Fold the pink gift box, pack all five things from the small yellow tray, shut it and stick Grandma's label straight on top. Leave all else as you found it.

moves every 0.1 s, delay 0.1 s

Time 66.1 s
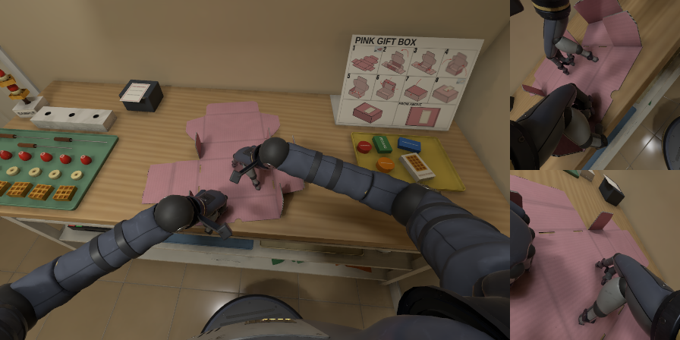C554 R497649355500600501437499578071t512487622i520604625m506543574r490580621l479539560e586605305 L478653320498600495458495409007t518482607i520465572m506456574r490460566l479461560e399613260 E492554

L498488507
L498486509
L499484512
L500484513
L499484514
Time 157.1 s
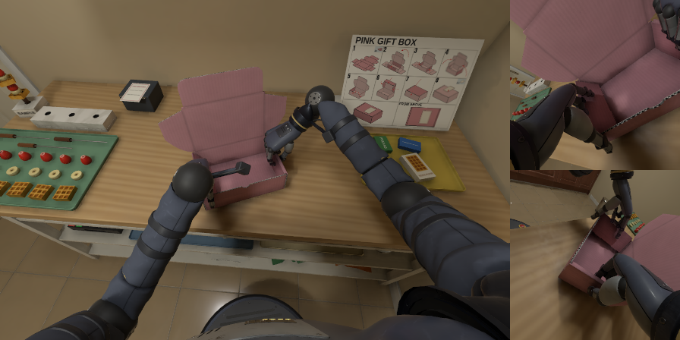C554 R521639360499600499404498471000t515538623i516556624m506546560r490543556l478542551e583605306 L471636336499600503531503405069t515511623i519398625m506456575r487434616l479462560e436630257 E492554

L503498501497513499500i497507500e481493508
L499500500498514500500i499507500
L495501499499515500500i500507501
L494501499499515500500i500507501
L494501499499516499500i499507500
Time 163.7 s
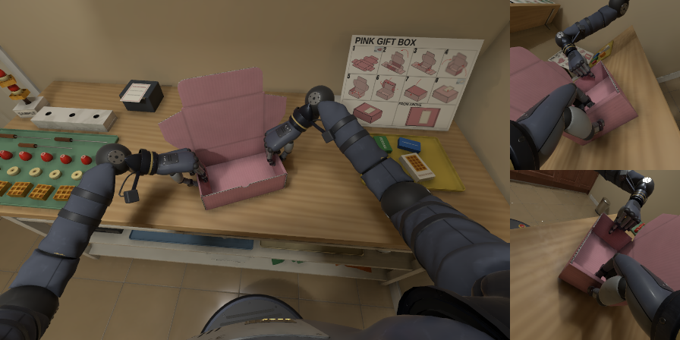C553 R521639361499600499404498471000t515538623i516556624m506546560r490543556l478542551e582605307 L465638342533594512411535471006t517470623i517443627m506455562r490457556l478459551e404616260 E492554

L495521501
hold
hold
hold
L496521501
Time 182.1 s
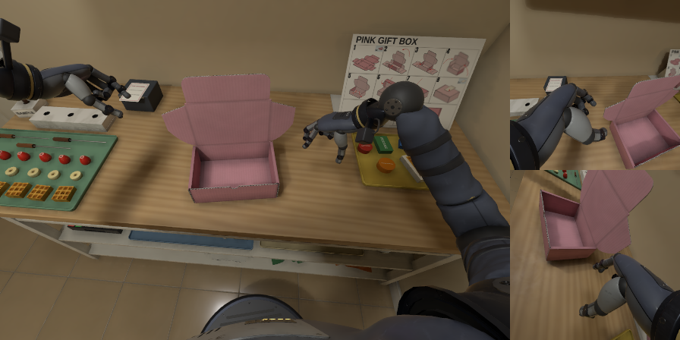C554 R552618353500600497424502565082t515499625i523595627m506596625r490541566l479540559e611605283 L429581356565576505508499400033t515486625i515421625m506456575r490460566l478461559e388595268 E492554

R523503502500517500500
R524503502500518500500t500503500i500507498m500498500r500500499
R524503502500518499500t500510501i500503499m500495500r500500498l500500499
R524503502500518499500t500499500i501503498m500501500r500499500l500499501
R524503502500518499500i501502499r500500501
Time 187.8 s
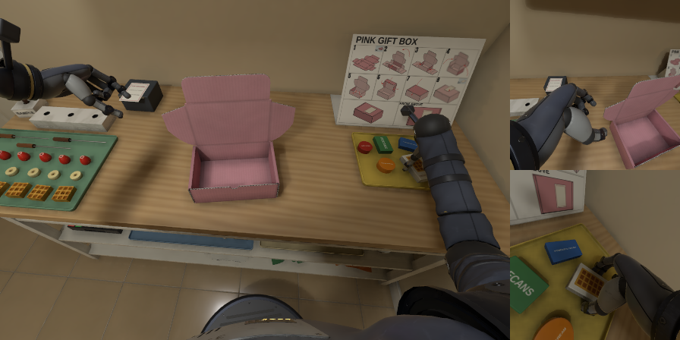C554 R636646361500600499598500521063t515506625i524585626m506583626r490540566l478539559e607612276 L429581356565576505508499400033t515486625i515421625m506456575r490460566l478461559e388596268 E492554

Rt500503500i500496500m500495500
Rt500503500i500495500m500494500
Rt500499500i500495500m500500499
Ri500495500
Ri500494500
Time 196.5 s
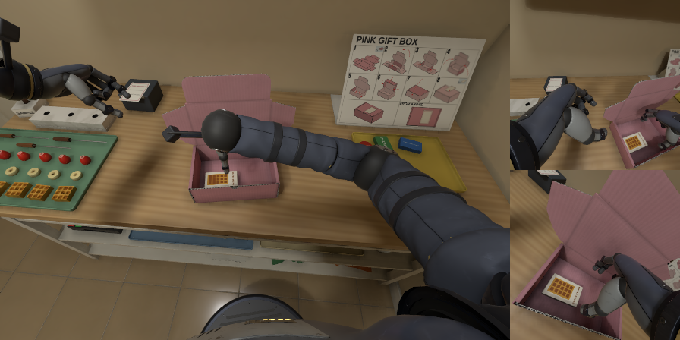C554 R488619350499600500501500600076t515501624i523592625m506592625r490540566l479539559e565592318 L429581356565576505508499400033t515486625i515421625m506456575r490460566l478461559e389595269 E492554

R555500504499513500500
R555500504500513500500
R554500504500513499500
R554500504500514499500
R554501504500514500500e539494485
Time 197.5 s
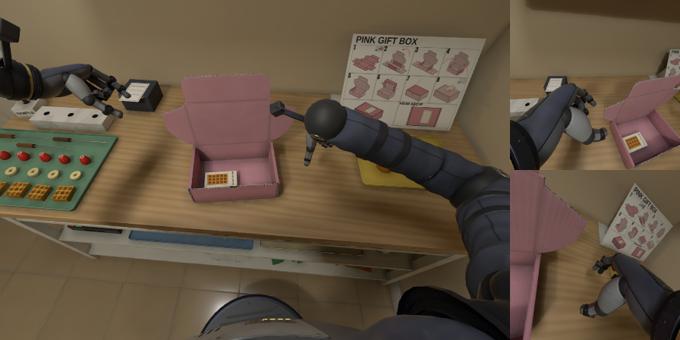C554 R548619355500600500550501587076t515501624i523592625m506592625r490540566l479539559e606589303 L429581356565576505508499400033t515486625i515421625m506456575r490460566l478461559e388595269 E492554

R549504516500518500500e519490488
R546505519500519500500e512493492
R543506521500519499500
R542505522500518499500
R541506522500518499500
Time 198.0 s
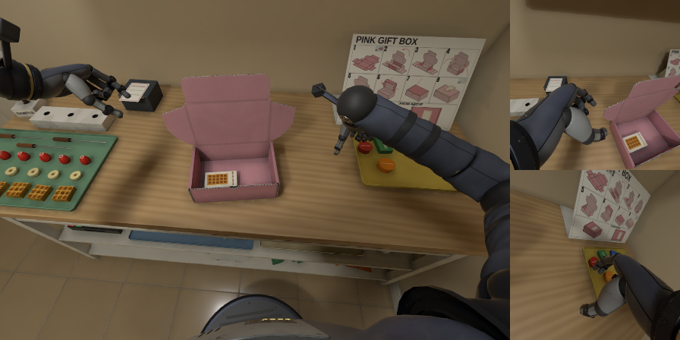C554 R573622365500600499576501565076t515501624i523592625m506592625r490540566l479539559e615585297 L429581356565576505508500400033t515486625i515421625m506456575r490460566l478461559e388595269 E492554

R540506522500519500500
R540506522501519500500
R540505523501519499500
R540505523500519499500e493495510
R540505522500518499500
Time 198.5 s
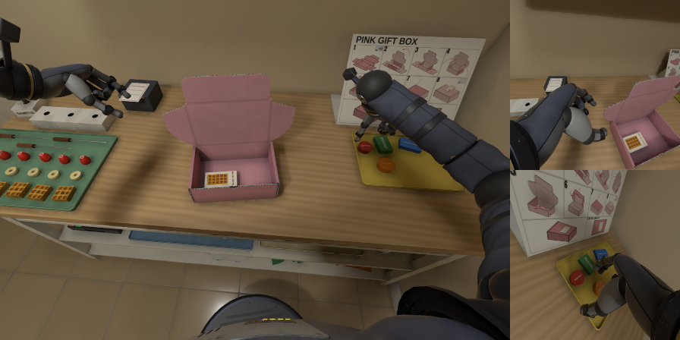C554 R596625377500600499594501534076t515501624i523592625m506592625r490540566l479539559e614585299 L429581356565576505508500400033t515486625i515421625m506456575r490460566l478461559e388595269 E492554

R540506522501518499500
R538505520501517499500
R532504517500515500500
R522503513501511500500
R511501507501505499500
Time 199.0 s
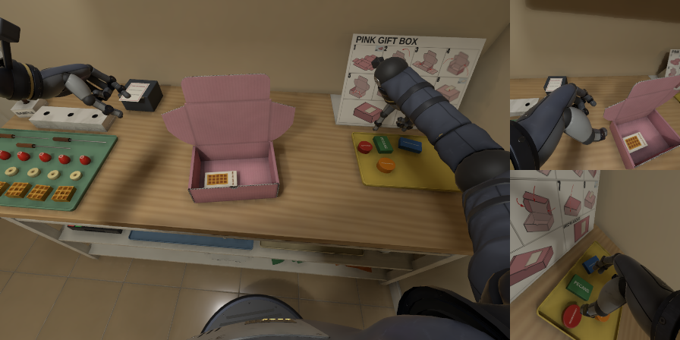C554 R615628387499600499600501503076t515501624i523592625m506592625r490540566l479539559e607582307 L429581356565576505508500400033t515486625i515421625m506456575r490460566l478461559e388595268 E492554

hold
hold
hold
hold
R500514499t500505500i500496500m500495500
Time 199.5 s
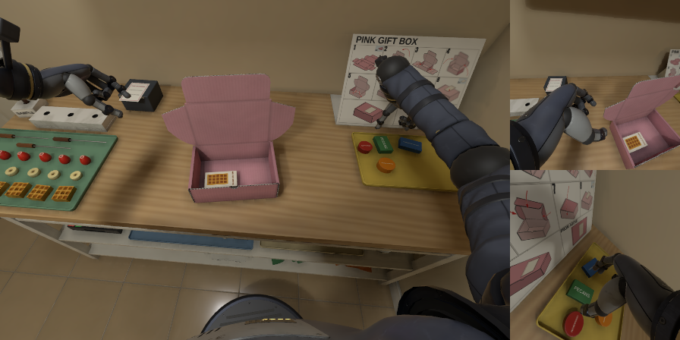C554 R617628388500600500600500501076t515501624i523592625m506592625r490540566l479539559e605582308 L429581356565576505508500400033t515486625i515421625m506456575r490460566l478461559e388595269 E492554

R500527498
R499532498t500505500i500496500m500495500
R499529499t500505500i500495500m500495500
R500526499
R500520499t500502500i500499500m500499500
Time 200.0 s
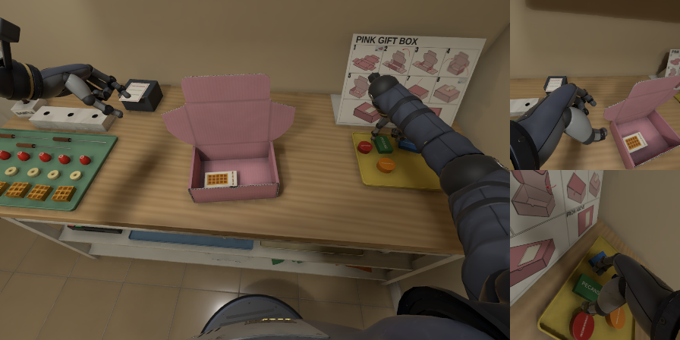C554 R617642388500600499600500501062t515508624i523586625m506585625r490540566l479539559e603586307 L429581356565576505508499400033t515486625i515421625m506456575r490460566l478461559e388595268 E492554

R500512499t500508500i500497500m500496500r500500499l500501499
Rt500502500i500499500m500499500r500500501l500501500
Rt500507500i500495500m500496500r500500499l500500499
Rt500497500i501500500m500501500r500500501l500500501
Rt500503500i500497500m500496500
Rt500504500i500495500m500495500
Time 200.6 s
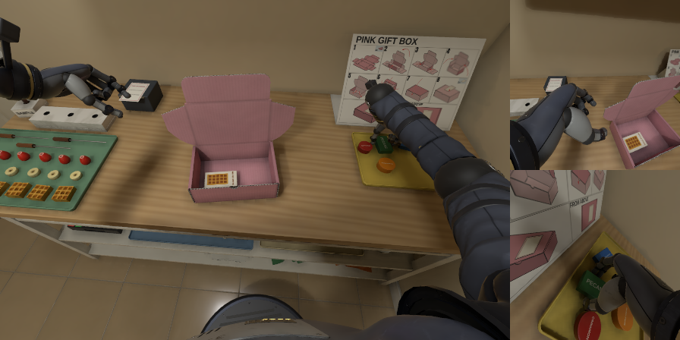C554 R617646388500600500600500501052t515514625i524582626m506581625r490540565l479539559e602588307 L429581356565576505508499400033t515486625i515421625m506456575r490460566l478461559e388595269 E492554

Rt500504500i500495500
Rt500504500i500495500m500495500
Rt500504500i500495500m500496500
Ri500495500m500495500
Rt500501500i500499500m500499500
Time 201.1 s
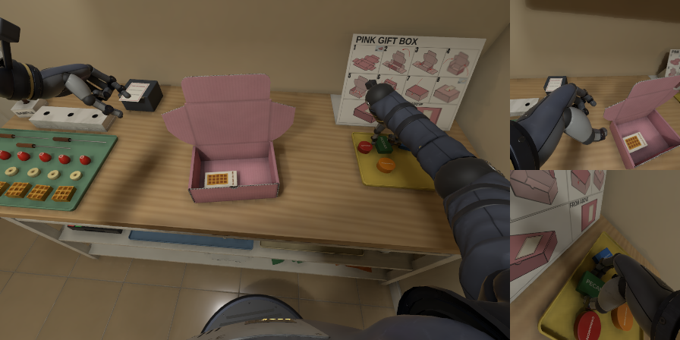C554 R617646388500600500600500501043t515517625i524576626m506575625r490540566l478539560e602588307 L429581356565576505508499400033t515486625i515421625m506456575r490460566l478461559e388595269 E492554

Rt500507499i500497499m500498499r500500499l500500499
Rt501514497i499494498m500495498r500500497l501500497
Rt501519496i499492498m500492498
Rt501517497r500500497
Rt501517497i499491499m500491498r500500497l501500498
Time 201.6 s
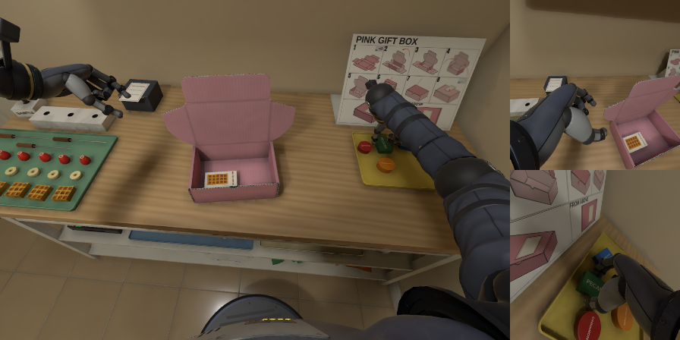C554 R617646388500600500600500501040t515519624i524574625m506574625r490540563l479539557e602588307 L429581356565576505508499400033t515486625i515421625m506456575r490460566l478461559e388595269 E492554

Rl500500498
Rr500500497l500500498
Rr500500497l500500498
R500497500
R500484500r500501497l500501498e506492501
R498469499
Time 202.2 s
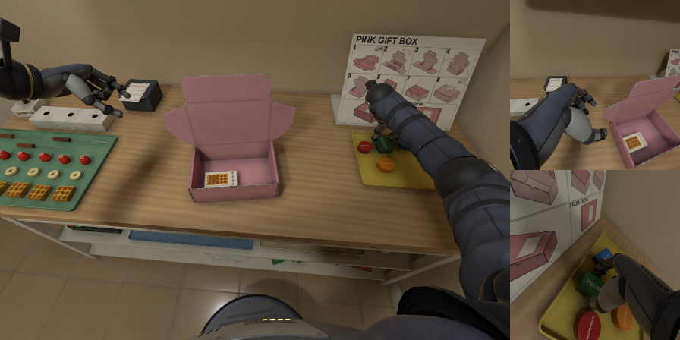C554 R617646388500600500600500501040t515519624i523574625m507574625r491540559l479539554e602588307 L429581356565576505508499400033t515486625i515421625m506456575r490460566l478461559e388595269 E492554

R491461495500496500500
R481462490500491500500r499501499l500501499
R471474484500487500500
R465487480499484500500
R462493479499482501500r500502499l500501499e514501486
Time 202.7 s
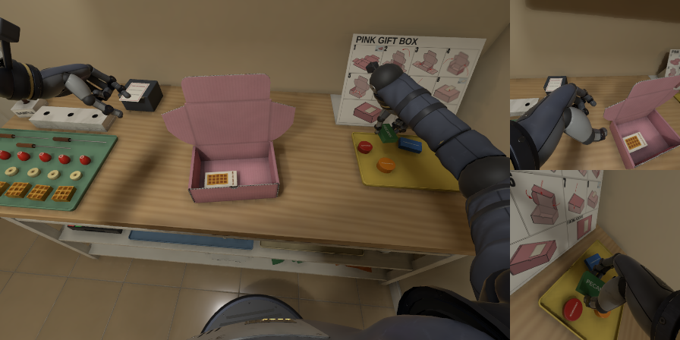C554 R609629384500600500599500513040t515519624i523574625m507574625r490541557l478541552e610584303 L429581356565576504508499400033t515486625i515421625m506456575r490460566l478461559e388595269 E492554

R461494479499482501500e512499489
R461494479500482500500
R460494479499482500500
R461493479499482501500
R461494479500482501500
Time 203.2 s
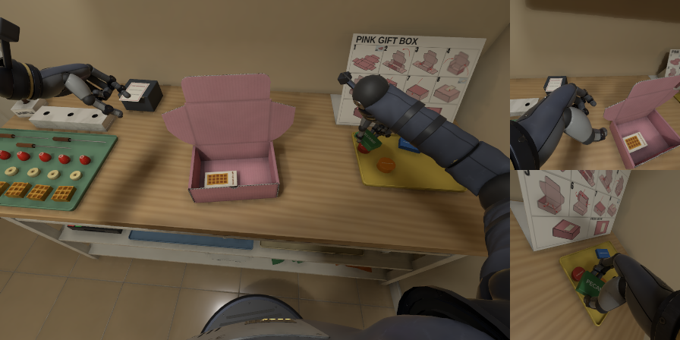C554 R588625372501600500589499545040t515519624i523574625m507574625r490543556l478542551e615585298 L429581356565576504508499400033t515486625i515421625m506456575r490460566l478461559e388595269 E492554

R461494479500482501500
R461493480499482500500
R461494481499482500500e496500504
R460494482500483501500
R459495483500483501500
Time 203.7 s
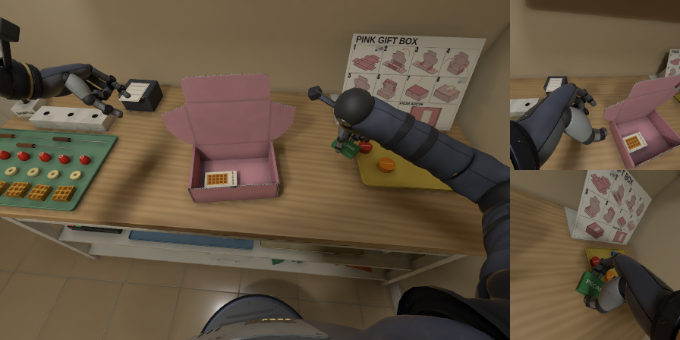C554 R567621361500600500569500572040t515519624i523574625m507574625r490543556l478542551e615586297 L429581356565576504508499400033t515486625i515421625m506456575r490460566l478461559e388595269 E492554

R458496485499482500500
R456497489499482500500
R455498493500482501500
R453499495500482501500e478504515
R452500496500482500500e476502517
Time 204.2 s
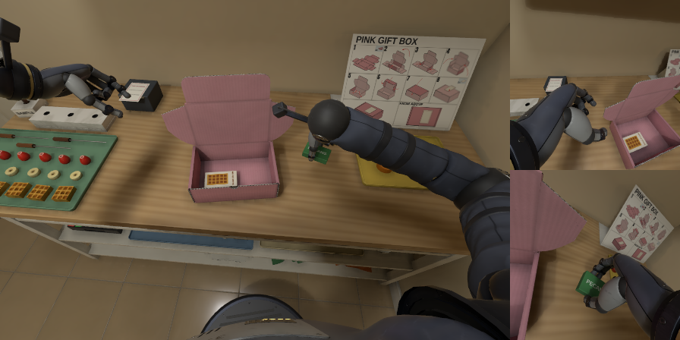C554 R544619354500600500542500591040t515519624i523574625m507574625r490543556l478542551e607590303 L429581356565576505508499400033t515486625i515421625m506456575r490460566l478461559e388595269 E492554

R452500496500482500500
R452500497500482500500
R452500497500482501500
R454500497500483501500
R461500497500486501500
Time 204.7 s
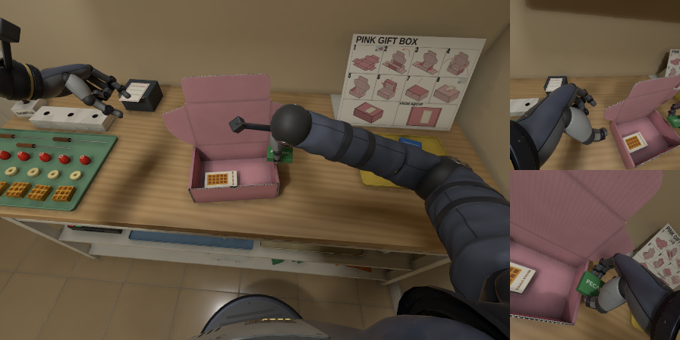C554 R517620353500600499509501600040t515519624i523574625m507574625r490543556l478542551e592591311 L429581356565576505508499400033t515486625i515421625m506456575r490460566l478461559e388595268 E492554

R469500498500489501500e482498508
R483500498500493500500
hold
hold
R501500500
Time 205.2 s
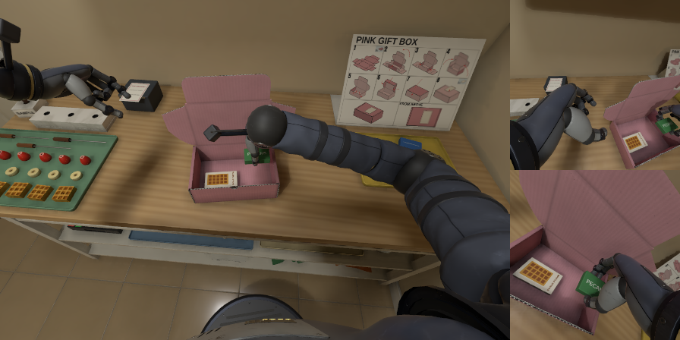C554 R504620352501600499491501600040t515519624i523574625m507574625r490543556l478542551e584591315 L429581356565576505508499400033t515486625i515421625m506456575r490460566l478461559e388596268 E492554

R500502500
R500514500
R500528500
R501538500
R501540500
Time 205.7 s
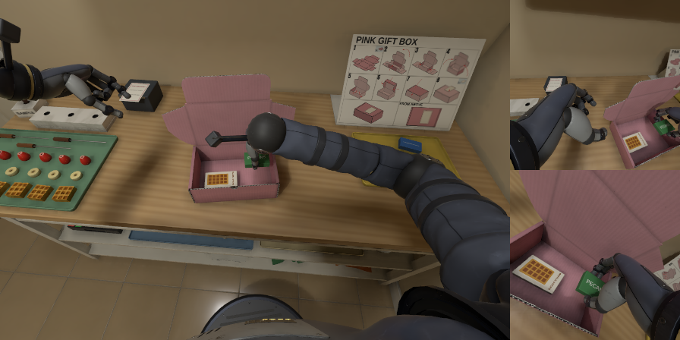C554 R504626352500600499492501600040t515519624i523574625m507574625r490543556l478542551e584594313 L429581356565576505508499400033t515486625i515421625m506456575r490460566l478461559e388596268 E492554

R500536499
R500530499e502509493
R500524499e501506495
R500517500e501505496
R500510500
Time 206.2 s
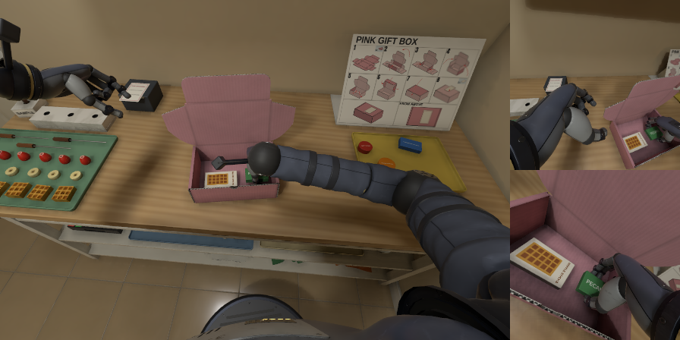C554 R504644351500600499492501600040t515519624i523574625m507574625r490543556l478542551e585600308 L429581356565576505508499400033t515486625i515421625m506456575r490460566l478461559e388595269 E492554

hold
hold
hold
Rt501509499i500496500m499496499
Rt499500500i500499500m500499500
Rt500499500i500501500m500501500
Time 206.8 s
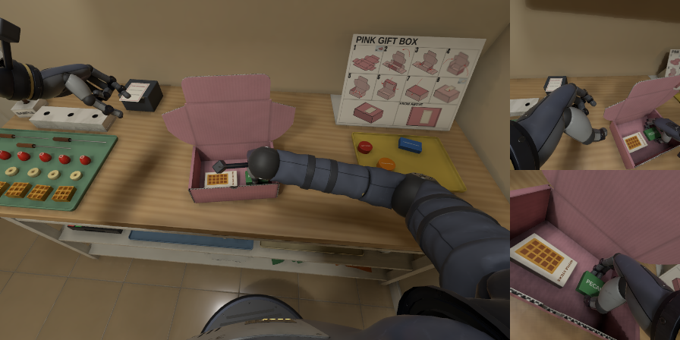C554 R504646351500600499492501600040t515519624i524574625m506574625r490543556l478542551e585601308 L429581356565576505508499400033t515486625i515421625m506456575r490460566l478461559e388595269 E492554

Rt500498500i500503500m500503500
Rt500497500i500504500m500504500
Rt500492500i500508500m500508500r500499502l500499501
Rt500492500i500508500m500508500r500497504l501498505
Rr500499505l500499503
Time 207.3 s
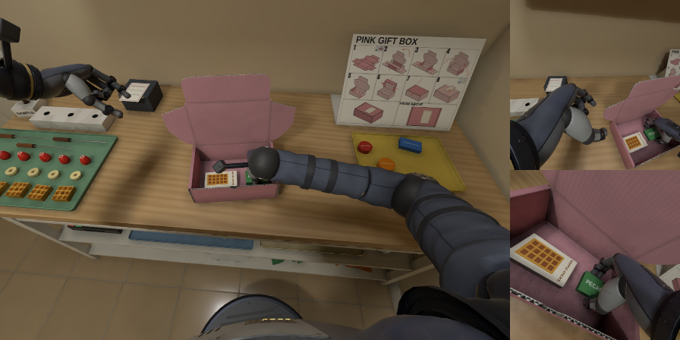C554 R504646352500600499492501600050t515514625i524579626m506579625r490543556l478542551e585601308 L429581356565576505508499400033t515486625i515421625m506456575r490460566l478461559e388595269 E492554

Rm500503500r500499503l501498505
Rr500500502l500499504
Rr500500502
Rr500500502
Rr500500502l501500502
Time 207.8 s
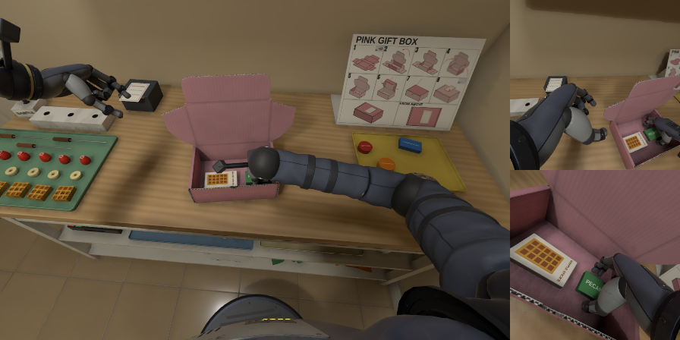C554 R504646352500600499492501600062t515508625i524585626m506585625r490541562l478539558e585601308 L429581356565576505508499400033t515486625i515421625m506456575r490460566l478461559e388595269 E492554

Rr500500502
R500491500r500500502
R500475500r500500502
R500460500
R500452500r500499501e499482513
R508452501500501500500e504480512
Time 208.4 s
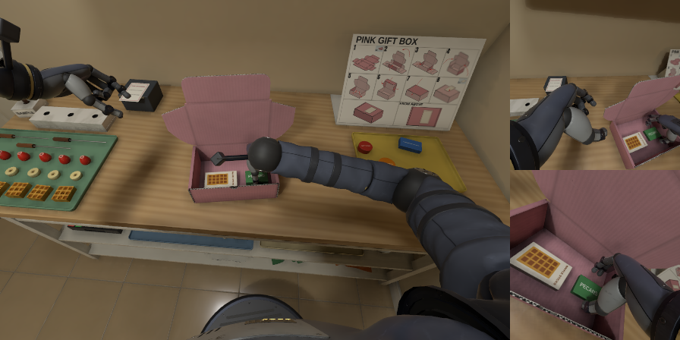C554 R504637352500600500492500600062t515508625i524585626m506585625r490541565l479539560e585598310 L429581356565576505508499400033t515486625i515421625m506456575r490460566l478461559e388595268 E492554

R521460501500503500500e515482506
R535474502500504500500
R547488503500505500500
R553498503499505500500
R554501503499505500500
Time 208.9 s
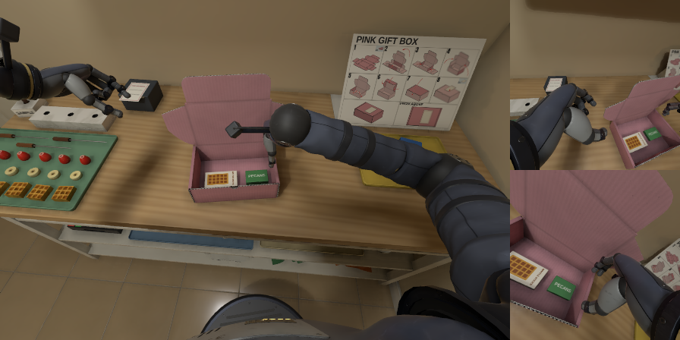C554 R518619352500600500497500600062t515508625i524585626m506585625r490540566l479539560e596590310 L429581356565576504508499400033t515486625i515421625m506456575r490460566l478461559e388595269 E492554

R553501504500506500500e543486474
R553500504500506500500e540482473
R553501505500506499500e537482472
R553502507500505500500
R553502510500505500500
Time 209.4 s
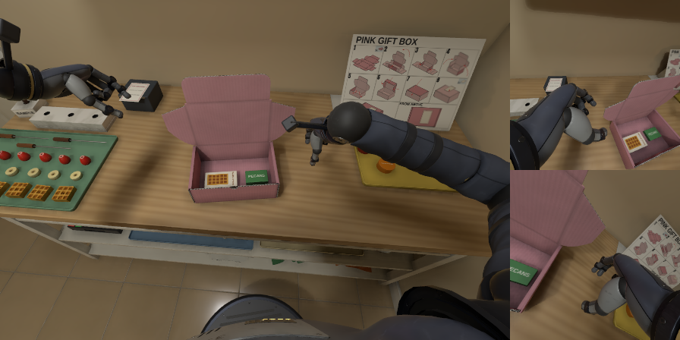C554 R547620355500600500508500600062t515508625i524585626m506585625r490540566l479539560e618583296 L429581356565576505508499400033t515486625i515421625m506456575r490460566l478461559e388596268 E492554

R552503513500505500500
R550504516500505500500
R550505517500505500500
R550505518500505500500
R550505518500505500500
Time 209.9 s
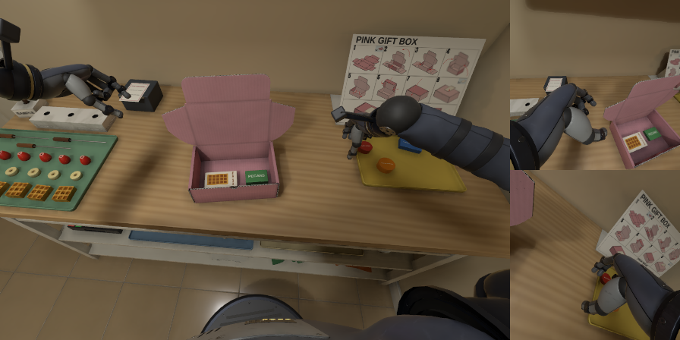C554 R575621362499600499517501599062t515508625i524585626m506585625r490540566l479539560e630573282 L429581356565576505508499400033t515486625i515421625m506456575r490460566l478461559e388596268 E492554

R551505518500505499500
R550505518501505499500
R550505518501505500500
R550505518500505500500
R550505518500505500500e501495500
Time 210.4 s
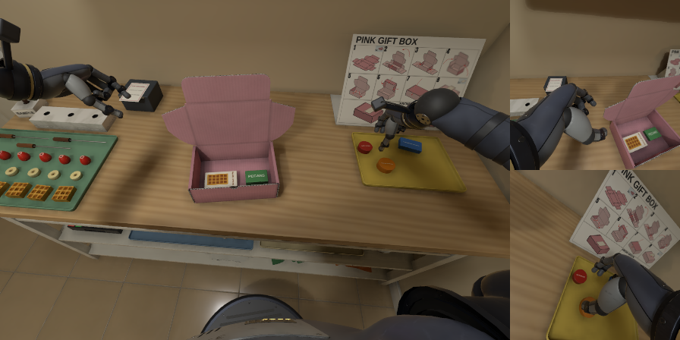C554 R602624372500600499526501597062t515508625i524585626m506585625r490540566l479539560e634569277 L429581356565576505508500400033t515486625i515421625m506456575r490460566l478461559e388596268 E492554

R550505518501505500500
R550504518501505499500
R549505517500505499500
R545505516500504500500
R537504514501503500500
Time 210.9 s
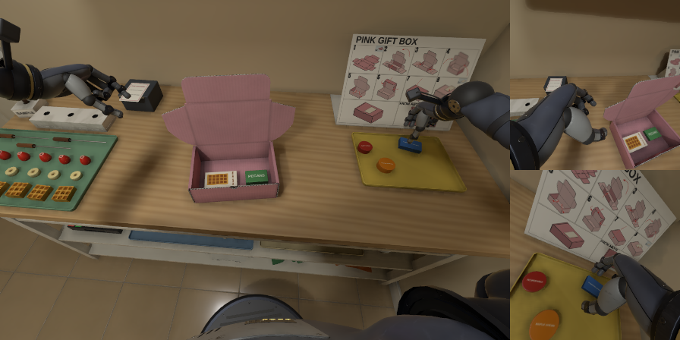C554 R630627382500600499535501594062t515508625i524585626m506585625r490540566l479539560e633569280 L429581356565576505508500400033t515486625i515421625m506456575r490460566l478461559e388595269 E492554

R525502509501503499500
R511500504
hold
hold
R500500499500500500500
